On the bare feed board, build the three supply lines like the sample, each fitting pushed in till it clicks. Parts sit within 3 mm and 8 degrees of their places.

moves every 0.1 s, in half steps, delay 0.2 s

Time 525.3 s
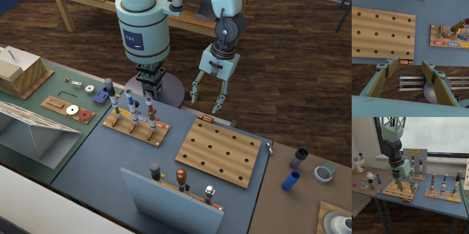C552 R528710433483598488412491547085e507528498

R503542501512492481500
R501534502508496486500
R498524501507498492500
R501514502
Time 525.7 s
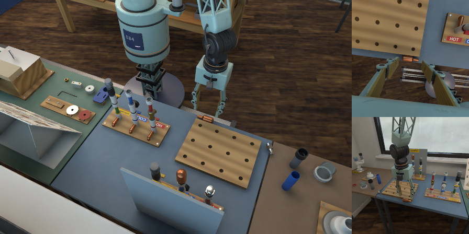C552 R530720433497600498408498540085e503534489

R500508500
R498502501501500497500
hold
hold
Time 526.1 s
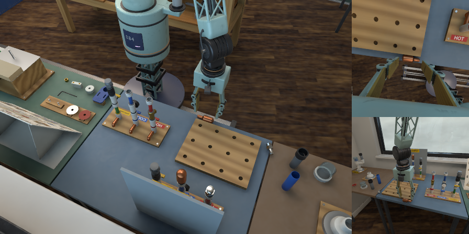C552 R530723434499600500408499539085e502536486

hold
R500514500
R500528500
R500538500
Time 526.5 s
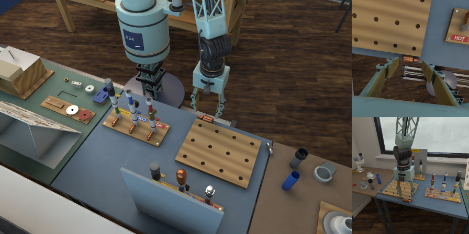C552 R530723434500600500408500539085e501536486

R498538501
R500534500
R500526500
R501514502
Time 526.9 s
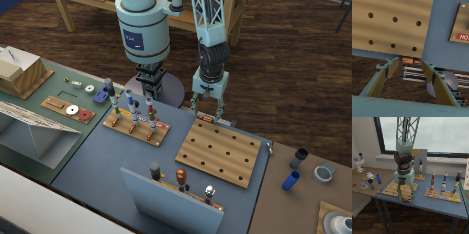C552 R530730434500600501408500539085e503541482

R500508500
R500504500
hold
R500500500498502501460
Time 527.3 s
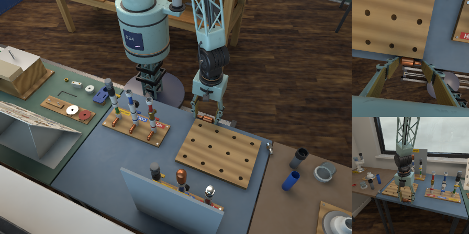C552 R530734434500600500408500539085e504544480

R500500500498502501460
R500500500500500500460
R500500500500498500460
R500500500500500500490
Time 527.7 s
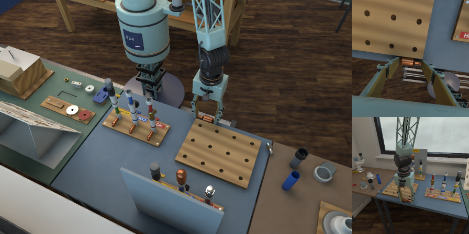C552 R530734434500600500408500540078e505544481

R500500500500500500490
R500500500500500500490
R500500500
hold
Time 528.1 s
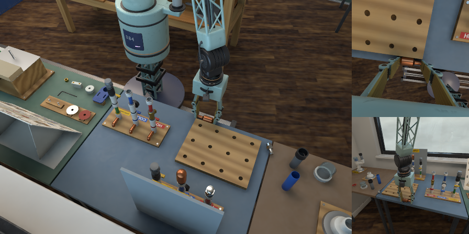C552 R530734434500600500408500539076e505544481

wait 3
R500490500
R499478498
R499456489
R499442473
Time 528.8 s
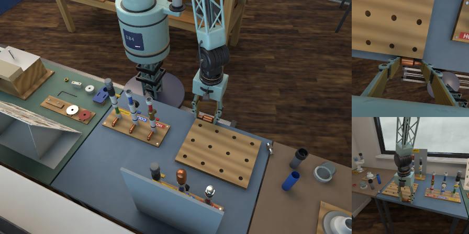C552 R530732434500600500408500539076e505543481

R499448443
R499472418
R499504413
R498522428
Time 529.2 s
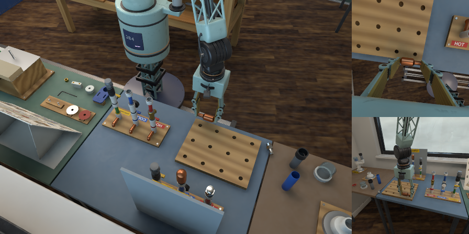C552 R530722425500600500408500539076e501538484

R500532456
R501530486
R500522500
R499514503497500499515
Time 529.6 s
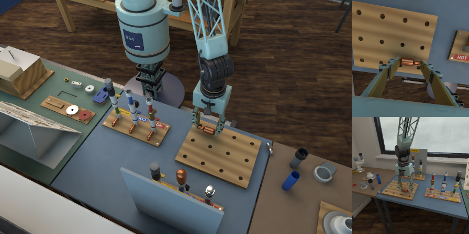C552 R530726412500600502408499539076e499547475

hold
hold
hold
hold
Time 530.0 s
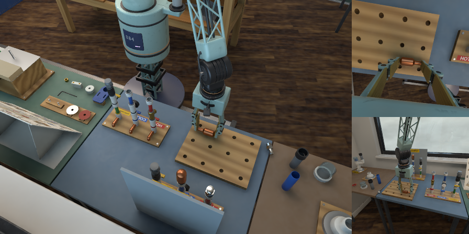C552 R529729413500600500408500539085e500548475

hold
hold
hold
hold
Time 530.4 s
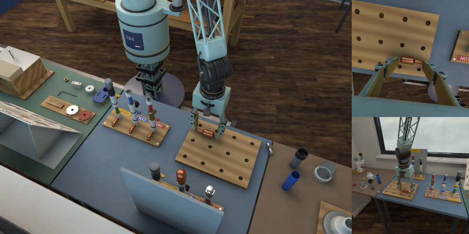C552 R530729413500600500408500539091e500548475

hold
hold
hold
R500494500
R500484500
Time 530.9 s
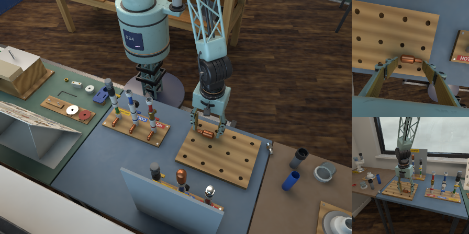C552 R530729413500600500408500539091e500548475

R500462500501502502500
R500444500500506504460
R502438499497518511460
R503442498494530517460
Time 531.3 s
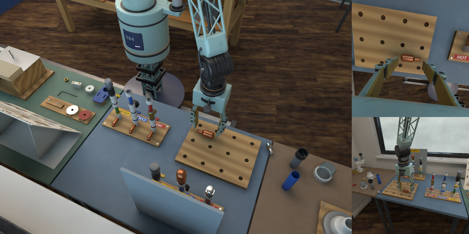C552 R529725413500600500408500540091e499545476

R507454496491538524500
R508460493490542527463
R510470494490546527500
R509476495491548528500
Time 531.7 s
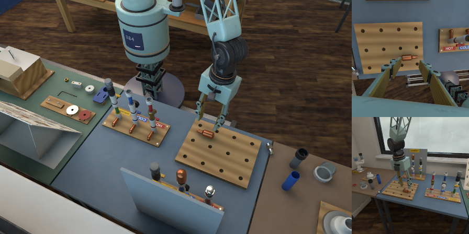C552 R530711412487599496421492561060e502539483

R510482494490548531500
R512488493490548531500
R510496494487548530500
R510500494487548530500
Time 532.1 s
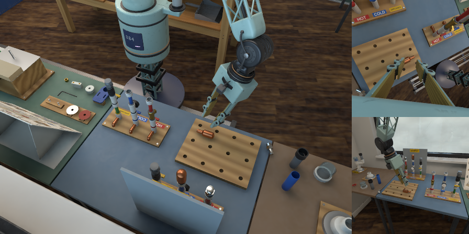C552 R532706411470595497445485582044e512544485

R510504494489548529500
R510512494489548529500
R508518498489548529500
R508524498489548529500
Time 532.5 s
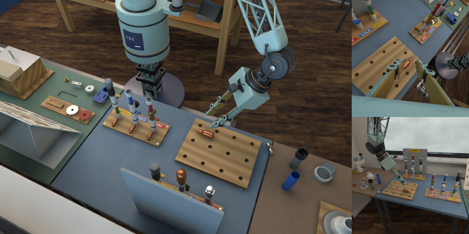C552 R535705409450586506486485598044e522557481

R505530497492544526500
R503536498492538523500
R500538500493530520500
R498538501496524516500
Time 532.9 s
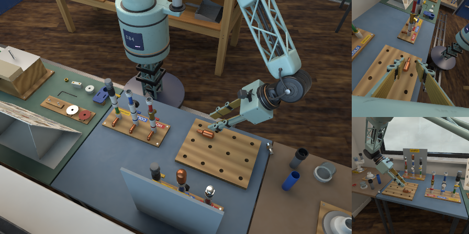C552 R537710409439577519522493597044e530577473

R498532501497518511500
R497524499498510508500
R498512501
R500506500500502500500
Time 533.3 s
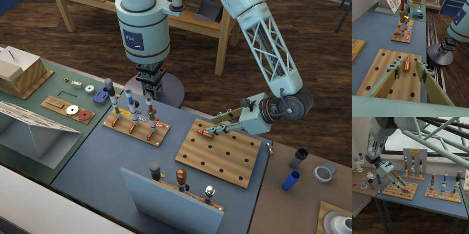C552 R536716409435571527537499593044e533593467

R500500500
R500500500500500500500
R500502500
R499512494
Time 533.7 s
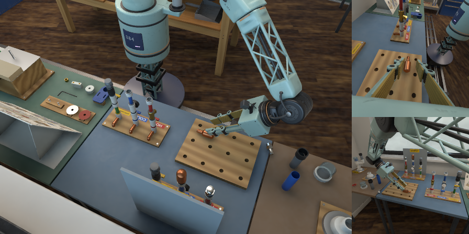C552 R536718409435570528540500592044e533596466

R494524490499498498500
R494536490
R493540492
R495536496
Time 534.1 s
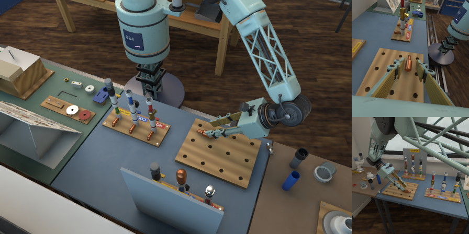C552 R535721407435571528539500592044e533597466

R494524501
R497516502
R497510499
R500504500
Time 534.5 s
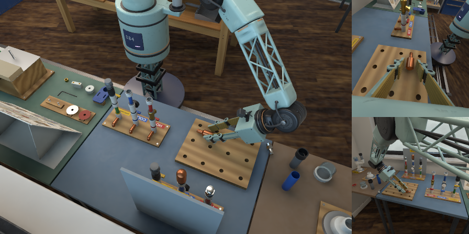C552 R534728407435571527539500592044e533603464

hold
R500500500500498500460
R500500500500498500460
R500500500500500500460
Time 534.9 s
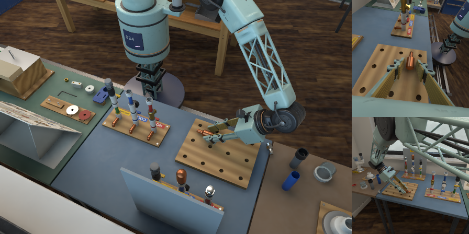C552 R534729407435571527539500592044e533603464

R500500500500500500462
hold
hold
hold
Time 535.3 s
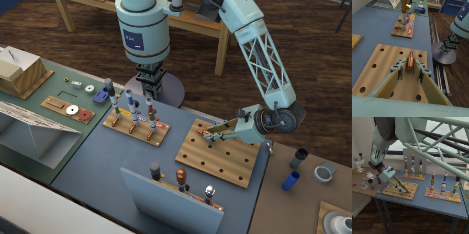C552 R534729407435571527538500593028e533603464

hold
R500494500
R500482500
R500458500501500497500
R496434500504500491500
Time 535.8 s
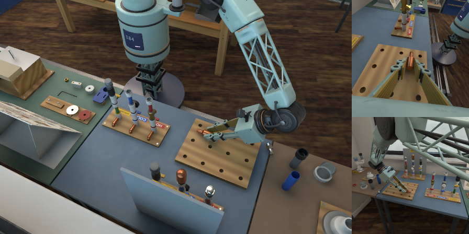C552 R534728407435571527538500593028e533602464

R480414505515498478500
R461406508526496465500
R442404512530496455500
R432406514530498451500
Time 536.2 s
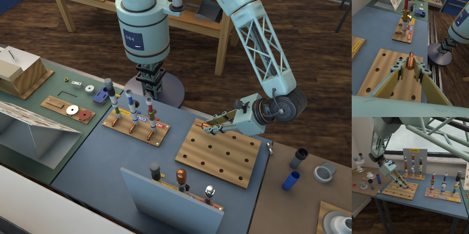C552 R533716407439574528536494593028e529589466

R421410515527498450500
R413412517521498449500
R408414520517498449500
R405416520513498446500
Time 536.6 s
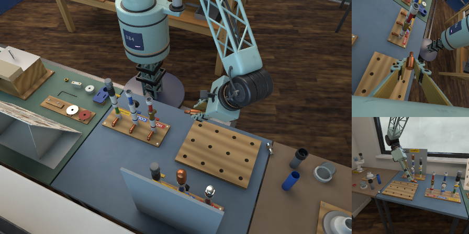C552 R517694411468585543522463590028e505564466

R403422519509498447500
R401424520504500447500
R401430520496502449500
R401436520491502452500
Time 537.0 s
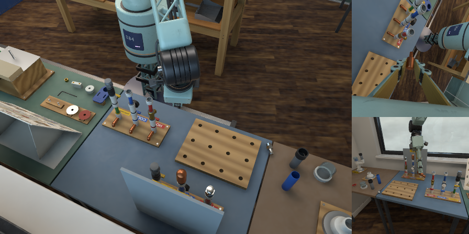C552 R499679415497588548505453588028e476542471

R403442519488504454500
R404446518482504457500
R404452518479506459500
R405462520475506461500
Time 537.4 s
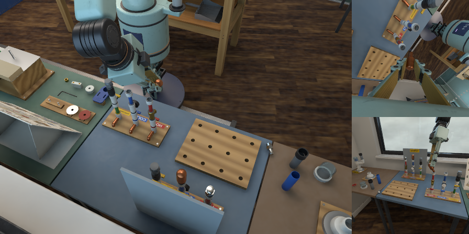C552 R478665419530586541490460591028e448526481

R409472518473508465500
R417490515472508468500
R427508514473506474500
R453528506480504481500
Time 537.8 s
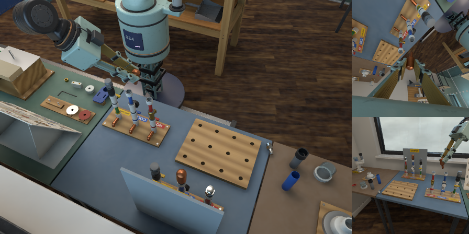C552 R456657423559578520487485598028e426516494

R479538503490502490500
R496532500496500498500
R499516503
R501504502
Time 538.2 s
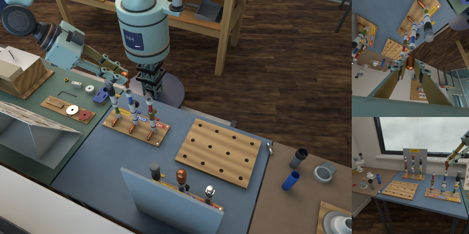C552 R447663425570571508489500599028e413517496

R500502500
R499502498500500500500
hold
R500500500499500498500
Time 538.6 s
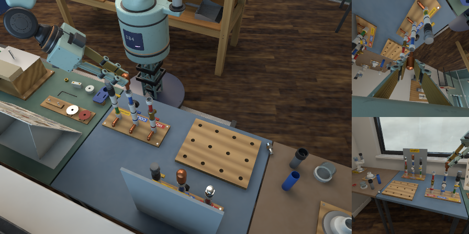C552 R447664425570571508488500599028e413518495

R501506502499500498500
R498514501498500497500
R497518499
R500516500
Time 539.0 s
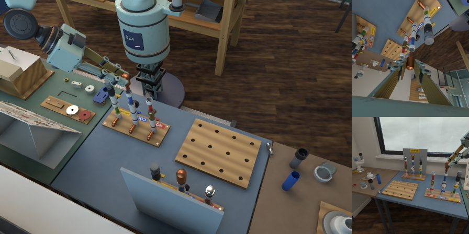C552 R447665425570571508488500599028e412518495

R500516500
R500518500
R500518500
R502520499
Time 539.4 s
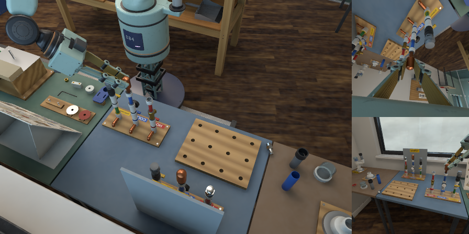C552 R447669425571570508488501599028e411520492

R503520501
R503522501499502503500
R504520500499502505500
R506526499
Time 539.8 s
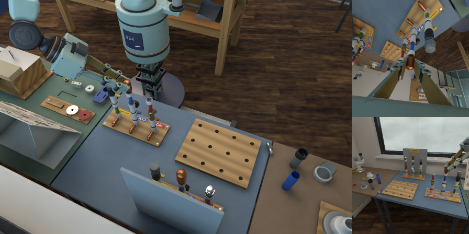C552 R447672425571570508488501599028e410523490

R506526499
R506528499499500505500
hold
hold
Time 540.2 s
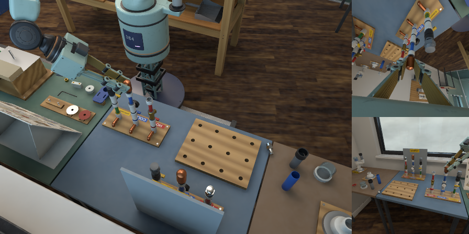C552 R447673425571570508489501599028e410523490

R504520500
R502512499499500503500
R499504498500500500500
R497498499
R498496501
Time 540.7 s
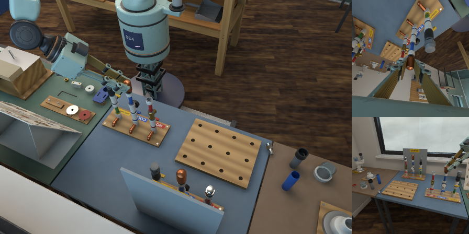C552 R447673425571570508489501599028e410522490

R500496500498500501500
hold
hold
hold
